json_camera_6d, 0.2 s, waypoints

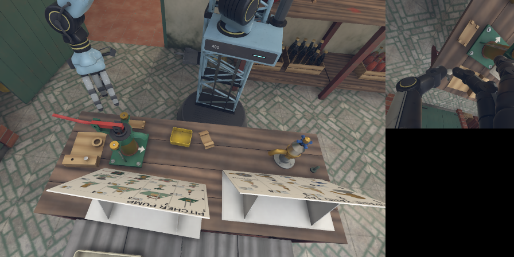R -367 -157 784, 6 66 75, 44 66 -61, 9, tips 0 -17 175, 30 95 177, 0 15 177, -30 94 176. Base. Camera 780, 5 -51 -86
{"arm": {"position": [-0.367, -0.157, 0.784], "rotation": [0.896, -0.366, 0.250, 0.440, 0.661, -0.608], "gripper": 0.009, "thumb": [0.000, -0.017, 0.175], "index": [0.030, 0.095, 0.177], "middle": [0.000, 0.015, 0.177], "ring": [-0.030, 0.094, 0.176]}, "base": [0.000, 0.000, 0.000]}

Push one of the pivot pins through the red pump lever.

{"arm": {"position": [-0.345, -0.155, 0.763], "rotation": [0.730, -0.465, 0.501, 0.684, 0.489, -0.542], "gripper": 0.000, "thumb": [0.000, 0.000, 0.167], "index": [0.030, 0.095, 0.177], "middle": [0.000, -0.015, 0.163], "ring": [-0.030, 0.094, 0.176]}, "base": [0.000, 0.000, 0.001]}
